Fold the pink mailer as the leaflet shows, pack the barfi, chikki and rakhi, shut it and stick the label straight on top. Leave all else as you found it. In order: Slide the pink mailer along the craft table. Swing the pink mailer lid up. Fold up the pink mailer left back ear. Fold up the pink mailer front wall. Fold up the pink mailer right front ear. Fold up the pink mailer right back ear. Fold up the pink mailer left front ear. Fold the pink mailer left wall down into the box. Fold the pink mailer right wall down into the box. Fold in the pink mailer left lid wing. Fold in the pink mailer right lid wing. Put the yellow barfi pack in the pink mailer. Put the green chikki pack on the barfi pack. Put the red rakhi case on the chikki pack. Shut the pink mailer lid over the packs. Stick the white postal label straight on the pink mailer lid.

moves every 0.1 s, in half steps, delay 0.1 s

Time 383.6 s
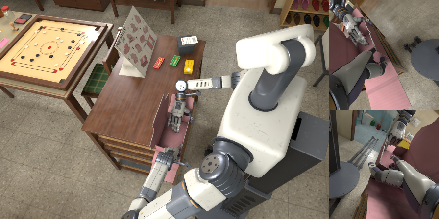C557 R512784409511597476464482409062t579557592i526643597m504624624r487615619l461623585e589725437 L499781347496599486474486405000t533422595i527360601m505460564r490463559l478462554e468694261

L463500485500496500500i497496495
L449496471500492500500i500496495
L452494458500490500500i504496495
L468494448500490500500i504496495
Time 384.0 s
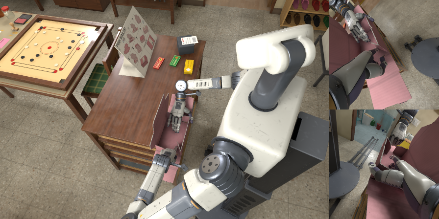C557 R512784409511597476464482409062t579557592i526643597m504624624r487615619l461623585e589725437 L492780342497599486477486404000t533422595i523358599m505460564r490463559l478462554e468689255

L483496442500490500500i503496495
L497498438500486500500i502496495
L511500439501478498500
L513504443510480498500i501500500
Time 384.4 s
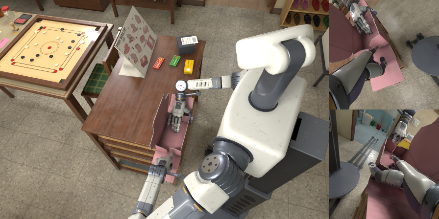C557 R512784409511597476464482409062t579557592i526643597m504623624r487615619l461623585e589725437 L490779331498599486486486402000t533422595i527354594m505460564r490463559l478462554e473684244

L504512444524490496500i500501501
L492516444534500497500
L486518445538504498500i500501501
L484516453539504496500i500502502
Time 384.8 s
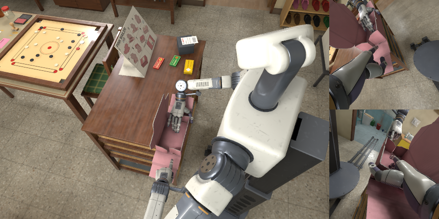C557 R512784409511597476464482409062t579557592i526643597m504623624r487615619l461623585e589725437 L491781320500600503492503400000t533422595i527355595m505460564r490463559l478462554e480678234

L482514459539502496500
L475510467541502494500
L473510470541504494500
L471510476541504494500
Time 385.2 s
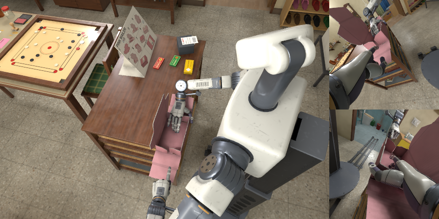C557 R512784409511597476464482409062t579557592i526643597m504624624r487615619l461623585e589725437 L487783312503595530490530405000t533422595i527357597m505460564r490463559l478462554e481677233

L472512477539502496500
L471510479538502495500
L470510480538502495500
L476508485532502495500
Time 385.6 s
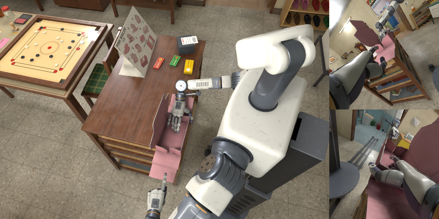C557 R512784409511597476464482409062t579557592i526643597m504623624r487615619l461623585e589725437 L483785308506586551490552415000t533422595i527357597m505460564r490463559l478462554e480682235

L487504494
L494502501506500499500
hold
hold
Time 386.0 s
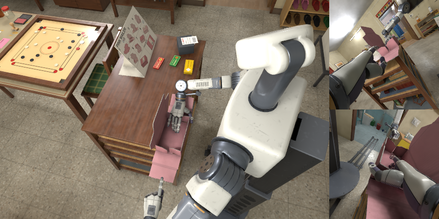C557 R512784409511597476464482409062t579557592i526643597m504624624r487615619l461623585e590725437 L479785307509577563490564424000t533422595i527357597m505460564r490463559l478462554e480688238

L493496515483502502500
L487490528468504505500
L482486537458506507500
L485488537458506507500
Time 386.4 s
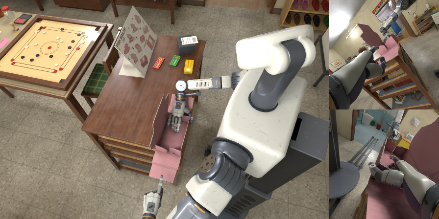C557 R512784409511597476464482409062t579557592i526643597m504623624r487615619l461623585e589725437 L478785310508585552487553416000t533422595i527357597m505460564r490463559l478462554e479681237

L485490537458504507500
L485490537458504507500
L483490540458504507500
L484492549461504507500
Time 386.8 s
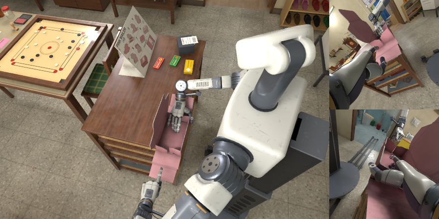C557 R512784409511597476464482409062t579557592i526643597m504624624r487615619l461623585e589725437 L476783315505595529483530406000t533422595i527357597m505460564r490463559l478462554e475676237

L486496558464502506500
L492498566469502506500
L501498568475500505500
L512500564482494503500
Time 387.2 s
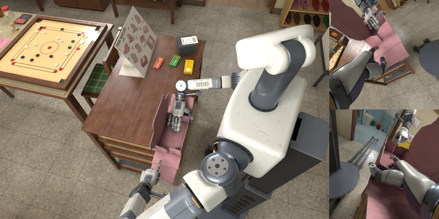C557 R512784409511597476464482409062t579557592i526643597m504624624r487615619l461623585e589725437 L474782326501600503480503402000t533422595i527357597m505460564r490463559l478462554e460668256

L531498554486484501500
L547494546487474500500
L551492545487466500500
L547494546489462501500e510550510
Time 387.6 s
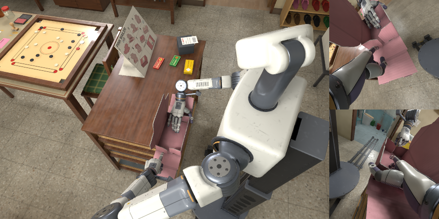C557 R512784409511597476464482409062t579557592i526643597m504624624r487615619l461623585e589725437 L480781336500600493493493401000t533422595i527357598m505460564r490463559l478462554e457672264

L538496552490462500500i500497497e510556519
L525500554490462500500i501496495e506552533
L505502561494466501500i501496495e500540544
L486504561497470500500
